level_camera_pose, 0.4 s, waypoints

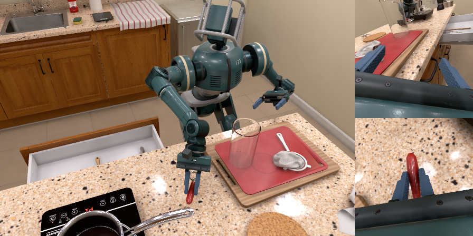R 35 762 566, -11 79 -60, -98 0 18, 21. L 404 765 1039, -68 7 -73, -64 43 63, 110. Camera 1743, -1 62 78, 100 1 0
R509690392489579440402500518021 L601691510432507427436543563110

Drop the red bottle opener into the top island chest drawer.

R477693409474580445410500543000
